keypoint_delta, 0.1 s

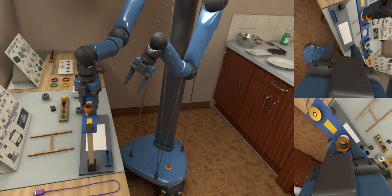R -199 536 787, 1 100 1, -95 0 31, 46. L -24 476 878, -43 88 -19, -88 -37 31, 57. Base. Camera 813, 4 52 85, 100 -8 0

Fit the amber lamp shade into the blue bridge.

R499503501491501503509501497 L500500500 B500500500
